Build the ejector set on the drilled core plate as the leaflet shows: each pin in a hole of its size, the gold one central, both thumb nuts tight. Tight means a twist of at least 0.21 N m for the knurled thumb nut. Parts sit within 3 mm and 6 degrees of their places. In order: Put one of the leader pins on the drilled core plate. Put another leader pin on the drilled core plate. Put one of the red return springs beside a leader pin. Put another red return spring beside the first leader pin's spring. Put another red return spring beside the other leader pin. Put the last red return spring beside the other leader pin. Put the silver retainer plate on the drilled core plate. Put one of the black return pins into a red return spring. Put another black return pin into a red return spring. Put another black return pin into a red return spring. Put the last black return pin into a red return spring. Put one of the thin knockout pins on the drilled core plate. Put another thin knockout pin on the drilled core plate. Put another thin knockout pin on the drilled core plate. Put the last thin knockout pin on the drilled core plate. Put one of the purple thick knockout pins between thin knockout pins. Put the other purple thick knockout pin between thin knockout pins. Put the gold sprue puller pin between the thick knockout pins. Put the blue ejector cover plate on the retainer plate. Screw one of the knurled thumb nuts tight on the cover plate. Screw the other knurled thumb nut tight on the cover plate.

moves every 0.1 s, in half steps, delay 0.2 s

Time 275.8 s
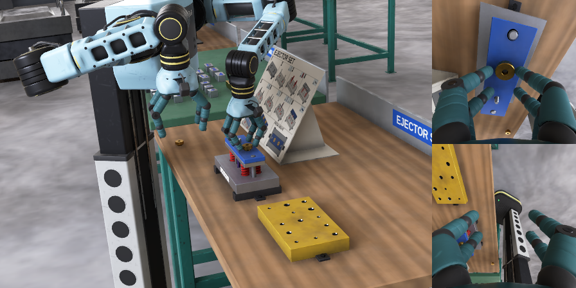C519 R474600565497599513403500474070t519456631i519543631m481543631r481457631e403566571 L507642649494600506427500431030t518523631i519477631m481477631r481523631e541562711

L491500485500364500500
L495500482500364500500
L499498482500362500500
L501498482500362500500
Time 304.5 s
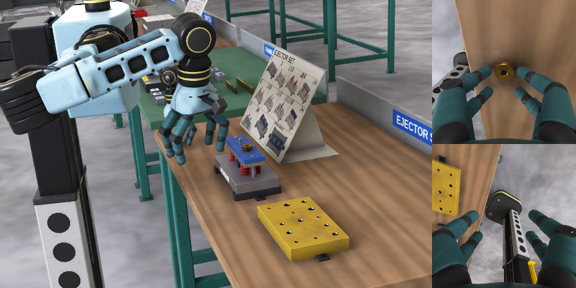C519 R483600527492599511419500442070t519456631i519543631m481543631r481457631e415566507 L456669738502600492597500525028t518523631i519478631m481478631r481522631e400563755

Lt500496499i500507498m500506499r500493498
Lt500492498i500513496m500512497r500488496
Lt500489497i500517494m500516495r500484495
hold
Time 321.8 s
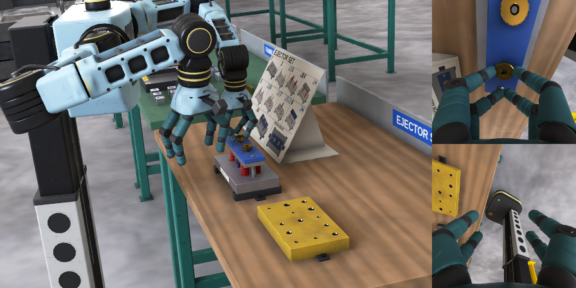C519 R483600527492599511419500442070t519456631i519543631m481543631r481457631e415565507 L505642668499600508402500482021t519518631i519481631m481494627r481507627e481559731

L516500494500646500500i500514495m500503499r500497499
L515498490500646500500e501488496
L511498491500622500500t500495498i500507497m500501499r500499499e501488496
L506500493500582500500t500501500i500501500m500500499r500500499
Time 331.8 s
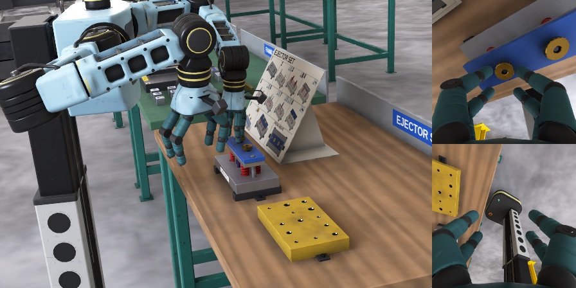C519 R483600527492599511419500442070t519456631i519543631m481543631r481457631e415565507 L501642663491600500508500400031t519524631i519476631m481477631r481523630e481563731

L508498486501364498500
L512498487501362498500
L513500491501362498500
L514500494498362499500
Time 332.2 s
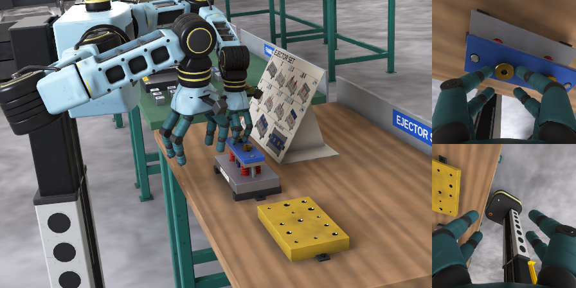C519 R483600527492599511419500442070t519456631i519543631m481543631r481457631e415566507 L502642661494600495568500427031t519524631i519476631m481477631r481523630e480563732

L516500496498364499500
L516500501498364499500e501500498
L518500503500364500500e500502500
L517500507500364500500e500504500
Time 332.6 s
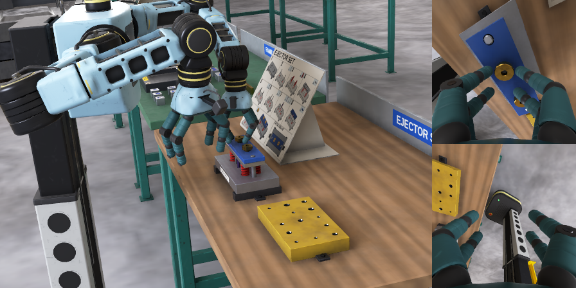C519 R483600527492599511419500442070t519456631i519543631m481543631r481457631e415566507 L505642659500600492600500496031t519524631i519476631m481477631r481523630e480564732

L516498511500364500500e501506498
L512498516500362500500
L509498517500362500500
L506500521501362498500
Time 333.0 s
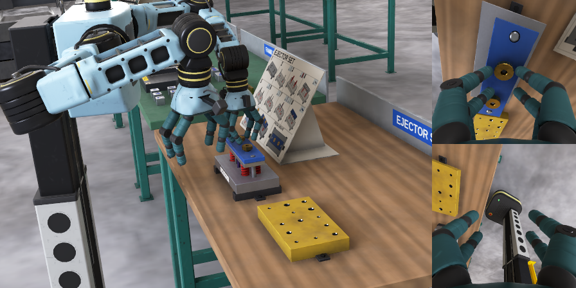C519 R483600527492599511419500442070t519456631i519543631m481543631r481457631e415566507 L509642661506600494568500573031t519524631i519476631m481477631r481523630e480565732

L505500518501384498500t500496500i500504500m500504500r500496500
L502500513501422498500
L499500504500486500500t500496500i500504500m500504500e503496497
Re504502499 L495500494500558500500t500496500i500504500m500504500r500496500
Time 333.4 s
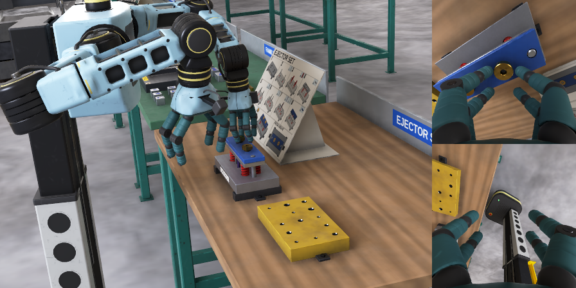C519 R483600527492599511419500442070t519456631i519543631m481543631r481457631e415566507 L510642663508600499508500600026t519521631i519479631m481480631r481521630e480567733

L491500487500612500500t500496500i500499500
L489498482500638500500t500499500i500504499
L486500485500646500500t500495498i500511497m500508497r500493498
L481500486500646500500t500492496i500518494m500513495r500488495
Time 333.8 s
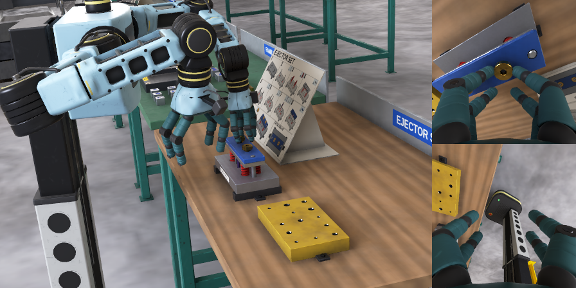C519 R484600527492599511419500442070t519456631i519543631m481543631r481457631e415566507 L509642662507600496550500587024t519518631i519478631m481483631r481517630e480565733

L480500490500646500500t500490496m500513495r500488495e503490497
L479498494499646502500t500489496i500518493m500510496r500490496
L477498500499646502500i500517494m500505498r500495498
L476498503500646500500r500496499
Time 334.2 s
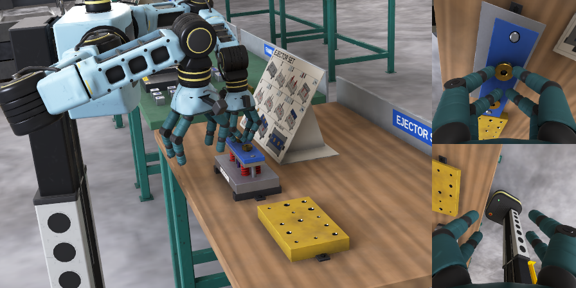C519 R483600527492599511419500442070t519456631i519543631m481543631r481457631e415566507 L507643659502600492597500523021t519518630i519481631m481494627r481507627e480564732

L477498508498646499500
L480498513498646499500e502492501
L481498515500646500500e503490497
L484498518500646500500e504486493
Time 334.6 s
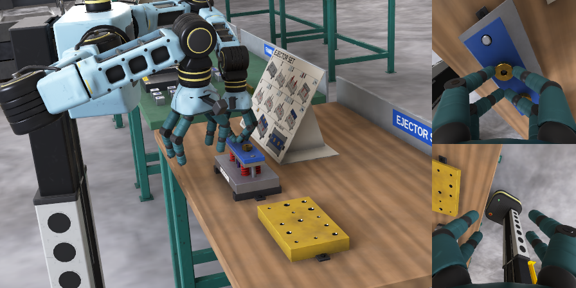C519 R484600527492599511419500442070t519456631i519543631m481543631r481457631e415566507 L504643660496600493588500453021t519518630i519481631m481494627r481507627e480564732

L487498521500646500500
L493498525500646500500
L497498524500646500500
L501498523500646500500
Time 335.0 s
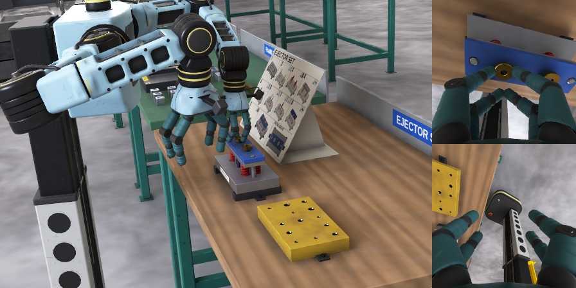C519 R483600527492599511419500442070t519456631i519543631m481543631r481457631e415566507 L501643663492600499515500401021t519518630i519481631m481494627r481507627e481562732

L506498523500646500500
L508498521500646500500e504486493
L513498519500646500500
L514498515500646500500
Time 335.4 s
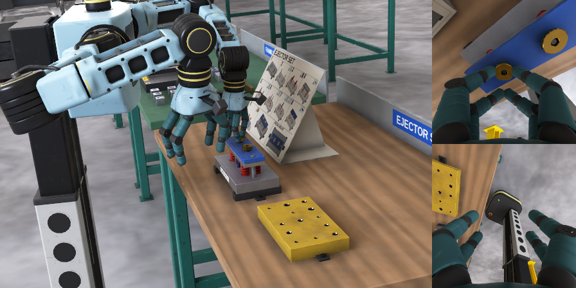C519 R483600527492599511419500442070t519456631i519543631m481543631r481457631e415566507 L502643666493600504446500416021t519518630i519481631m481494627r481507627e481561731

L517498511500646500500
L519498508500646500500
L520500504500646500500
L519500499500646500500e501488496
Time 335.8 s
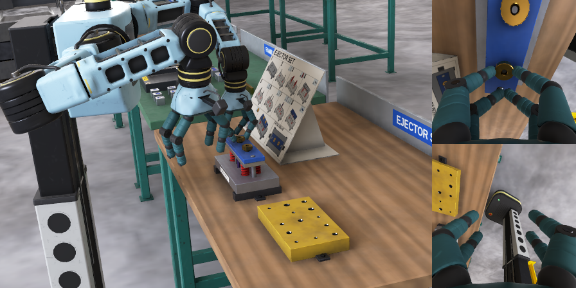C519 R483600527492599511419500442070t519456631i519543631m481543631r481457631e415565507 L505643668499600508400500492021t519518630i519481631m481494627r481507627e481559730

L518498495500646500500e501486496
L515498490500646500500e504486493
Re500496500 L511498491500624500500t500495498i500509497m500502499r500498499
L506500493500582500500t500501500i500501500m500501500r500501500
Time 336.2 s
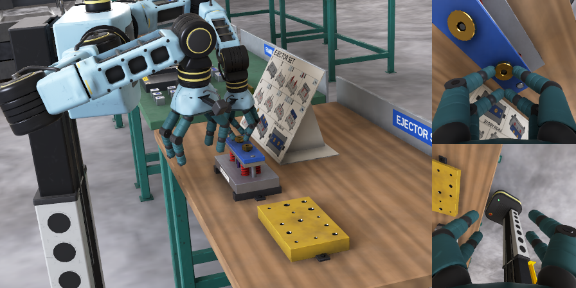C519 R483600527492599511419500442070t519456631i519543631m481543631r481457631e415566507 L508643667505600506427500568021t519518630i519481631m481494627r481507627e482558730

L503500497498542499500t500502500i500498500m500498500r500502500
Lt500504500i500497500m500496500r500504500
L499498502t500504500i500497499m500495500r500504500
hold
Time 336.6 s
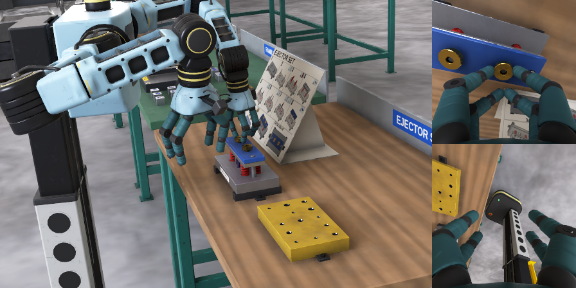C519 R483600527492599511419500442070t519456631i519543631m481543631r481457631e415566507 L510643666507600504455500589025t519520630i519479631m481493627r481509627e482557730

Lt499500500i500499500m500492502r500508502
Lt499500500m500490503r500509503
L498500501500494500500m500490503r500509503
L494500507500458500500m500493502r500507502
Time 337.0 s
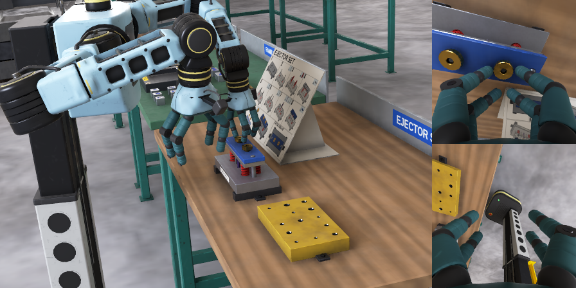C519 R483600527492599511419500442070t519456631i519543631m481543631r481457631e415566507 L510643666507600504456500590030t519523630i519476631m481485629r481516629e482557730

L488500511500416500500m500495501
L485500514501384498500t500501501m500497501
L481500513501370498500e500504500
L480500511500364500500e500504500
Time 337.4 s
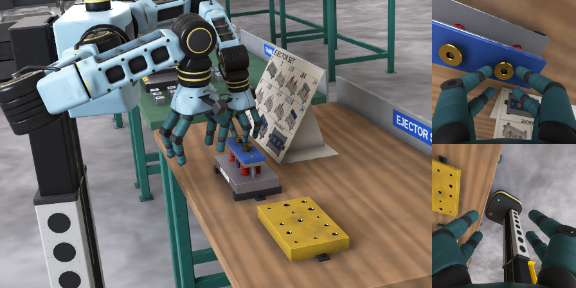C519 R483600527492599511419500442070t519456631i519543631m481543631r481457631e415566507 L509643667506600505434500575030t519523630i519476631m481478630r481522631e481558730

L479498506500364500500
L478498504500362500500
L477500500500364500500
L478500496500364500500
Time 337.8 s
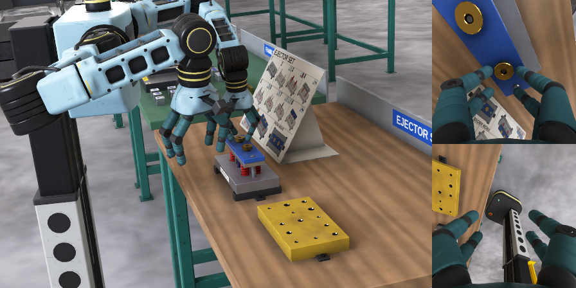C519 R483600527492599511419500442070t519456631i519543631m481543631r481457631e415566507 L506643668501600508400500509031t519524631i519476631m481477631r481523631e481559730

L479500492500364500500e500508500
L483498489500362500500
L485498487500362500500
L490500485500364500500
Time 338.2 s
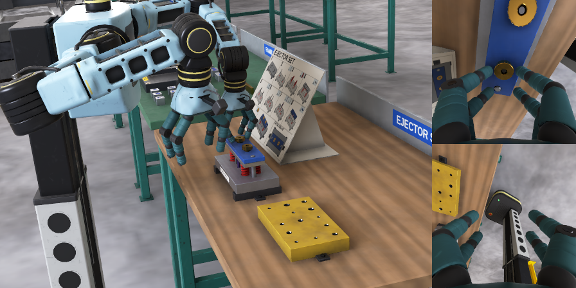C519 R483600527492599511419500442070t519456631i519543631m481543631r481457631e415566507 L502643667494600506429500430031t519524631i519476631m481477631r481523631e481561731

L492500483500364500500
L497500482500364500500e497506503
L499500483500362500500e499504502
L503500484500364500500
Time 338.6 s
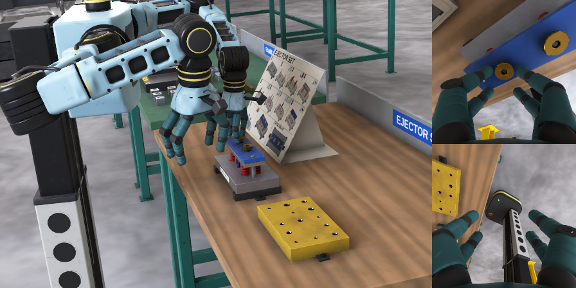C519 R483600527492599511419500442070t519456631i519543631m481543631r481457631e415566507 L501643664491600500498500400031t519524631i519476631m481477631r481523631e481562732

L505500485500364500500
L510500486500364500500
L512498487500364500500
L515498492500362500500e500502500
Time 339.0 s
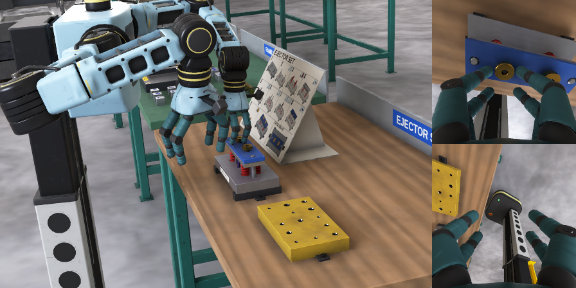C519 R483600527492599511419500442070t519456631i519543631m481543631r481457631e415566507 L502643661494600494568500427031t519524631i519476631m481477631r481523631e480563732

L516498494501362498500
L517500499501362498500
L518500503500364500500
L517500507500364500500
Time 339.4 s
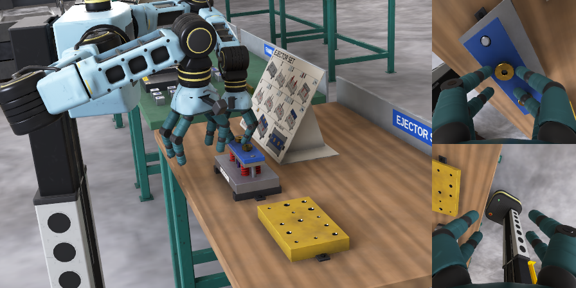C519 R483600527492599511419500442070t519456631i519543631m481543631r481457631e415566507 L505643659500600492600500496031t519524631i519476631m481477631r481523631e480564732

L516500511500364500500e500504500
L513500512500364500500
L512498516500364500500
L508498517501362498500
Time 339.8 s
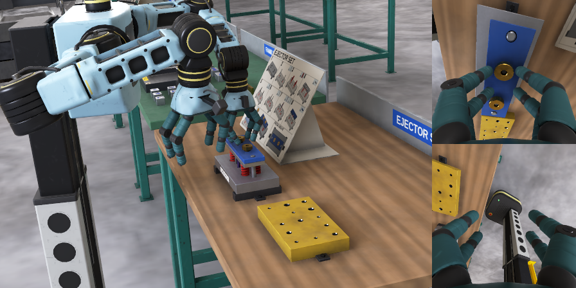C519 R483600527492599511419500442070t519456631i519543631m481543631r481457631e415566507 L508643661505600494575500566031t519524631i519476631m481477631r481523631e480565732

L504498520501368498500t500494500i500505500m500505500r500496500
L502500515501402498500
L501500511498442499500t500494500i500505500m500505500r500496500e501498498
L498500506500478500500t500499500i500502500m500504500r500496501e500498500
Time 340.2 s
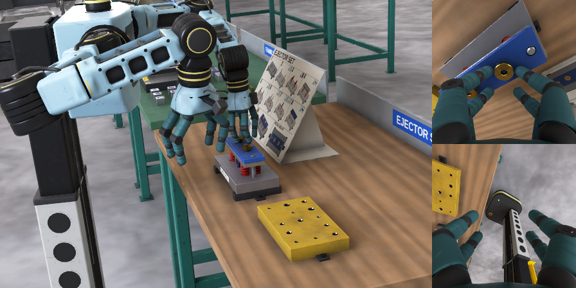C519 R483600527492599511419500442070t519456631i519543631m481543631r481457631e415566507 L510642663508600499518500598026t519521631i519478631m481478631r481521631e480567733

L498500501500504500500t500494498i500508497m500507498r500494498
L495500494500548500500t500486494i500521491m500519492r500482492
L495500488500590500500t500481491i500529486m500525487r500475487
L492498485500622500500t500484493i500525489m500517491r500483492e502490499
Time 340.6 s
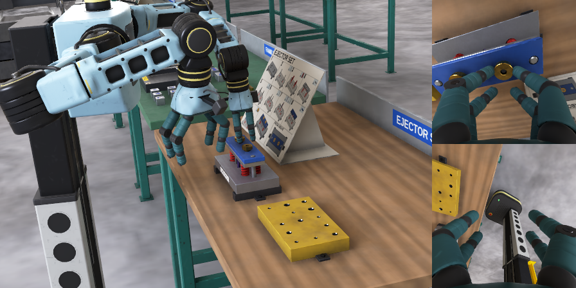C519 R483600527492599511419500442070t519456631i519543631m481543631r481457631e415566507 L510643664508600500505500600022t518518631i519480631m481485630r481515630e480567733

L488498484498636499500t500486495i500522491m500507497r500493497e503486497
L484498485498640499500t500488496i500521492m500505498r500495498
L481498488500642500500i500520492m500504498r500495498
L478498491500642500500t500489496i500518493m500504498r500496498
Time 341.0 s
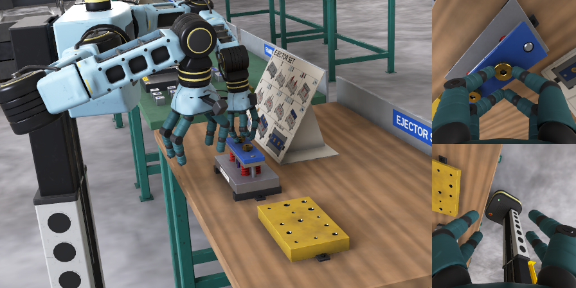C519 R484600527492599511419500442070t519456631i519543631m481543631r481457631e415566507 L509643661506600494572500570020t519517631i519481631m481494626r481506626e480565733

L476498497500642500500m500503499r500497499
L477498501500642500500t500489496i500516494m500502499r500498499e503490497
L476498505500642500500t500490496
L476498510500642500500r500498499
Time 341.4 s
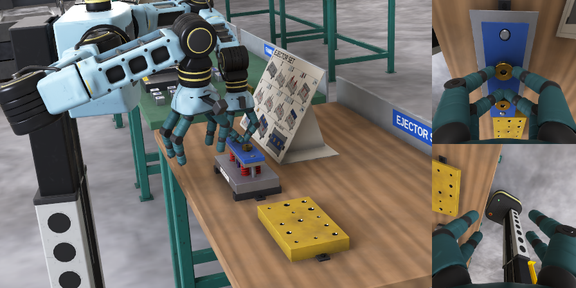C519 R484600527492599511419500442070t519456631i519543631m481543631r481457631e415566507 L506643659501600492600500507020t519518631i519481631m481494627r481507627e480564732

L480498513500640500500
L483498516499640502500
L486498519500634500500t500485494i500520491m500507496r500493496
L489498516500598500500t500478490i500531484m500518489r500482490
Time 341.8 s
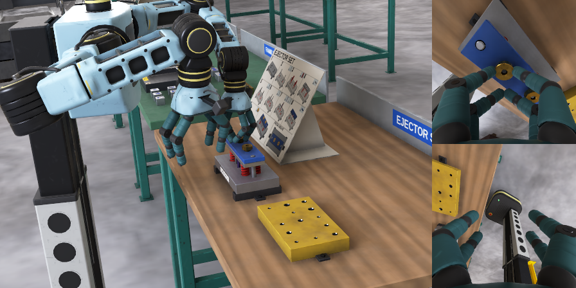C519 R483600527492599511419500442070t519456631i519543631m481543631r481457631e415566507 L502643661494600494568500426020t519518631i519482631m481494627r481507627e480563732

Lt500475488i500534480m500521487r500479487
L496498505500520500500t500474488i500535480m500521487r500479487
L497498503
hold
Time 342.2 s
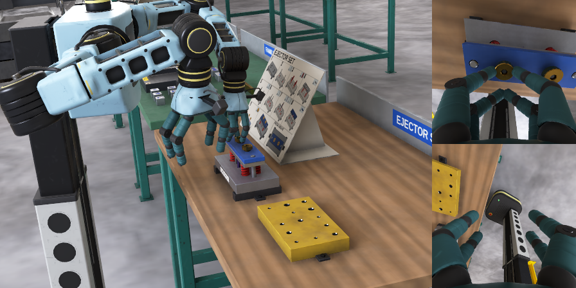C519 R484600527492599511419500442070t519456631i519543631m481543631r481457631e415566507 L501643662492600497531500405019t519518630i519482630m481495626r481505626e480563732

hold
L496498505500514500500e501490496
L496498507500530500500
L495498509500542500500
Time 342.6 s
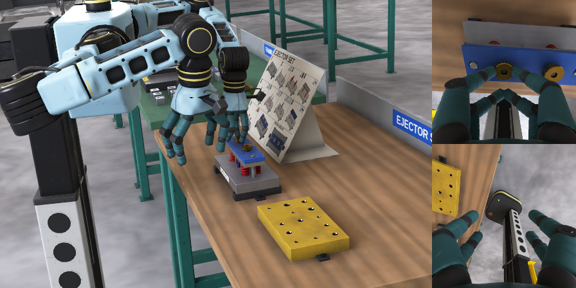C519 R484600527492599511419500442070t519456631i519543631m481543631r481457631e415566507 L501643662492600497529500404019t519518630i519482630m481495626r481505626e480563732

L497498510500546500500
L497498510501546498500
L497498510501546498500
L497498510501548498500
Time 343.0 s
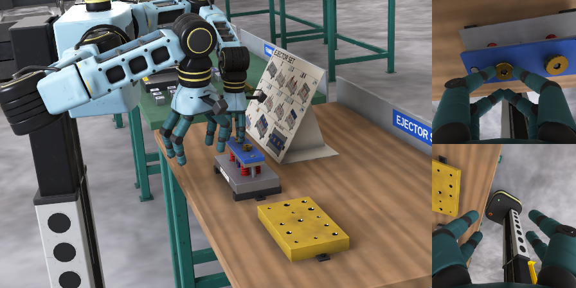C519 R483600527492599511419500442070t519456631i519543631m481543631r481457631e415566507 L501643664491600500501500400019t519517630i519482630m481495626r481505626e481562731

L499498510500548500500
L499498510500548500500
L499498510500548500500
L499498510500548500500
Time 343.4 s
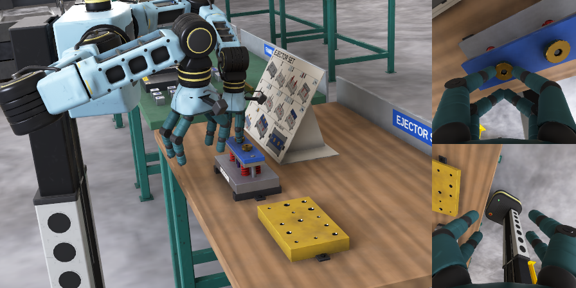C519 R483600527492599511419500442070t519456631i519543631m481543631r481457631e415566507 L501643665492600502474500403019t519517630i519482630m481495626r481505626e481562731

L502498509500548500500
L502498509500548500500
L502498509498548499500
L502498509498548499500
